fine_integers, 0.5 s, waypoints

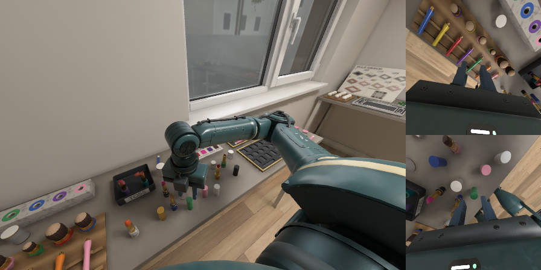R 325 -138 88, 1 0 -100, -72 -70 -1, 35. L 385 302 162, 1 0 -100, 51 -86 1, 30. Base. Camera 103 -48 469, 69 -45 -57, -54 -84 0
32527,-13778,8763,-28924,12238,-216,3461,38525,30223,16201,30229,8301,186,2966,0,0,0

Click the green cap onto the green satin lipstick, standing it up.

32466,-13859,3393,-28904,12272,-208,3460,38515,30226,16182,30229,8302,182,2966,-23,1,0
